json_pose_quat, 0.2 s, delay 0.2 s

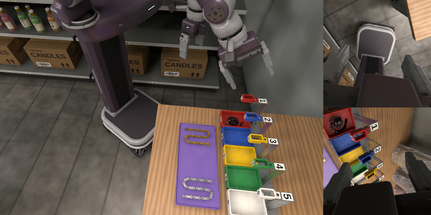R 626 -28 1048, 59 17 -79, 64 50 59, 94. L 382 36 995, 0 0 -100, 0 -100 0, 94. Camera 683 -502 1450, -37 45 -81, 77 64 0
{"right": {"position": [0.626, -0.028, 1.048], "rotation": [0.233, 0.447, 0.834, 0.226], "gripper": 0.094}, "left": {"position": [0.382, 0.036, 0.995], "rotation": [0.000, -1.000, 0.000, 0.001], "gripper": 0.094}}

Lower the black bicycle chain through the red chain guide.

{"right": {"position": [0.625, -0.028, 1.054], "rotation": [0.232, 0.447, 0.835, 0.224]}, "left": {"rotation": [0.000, -1.000, 0.000, 0.000]}}
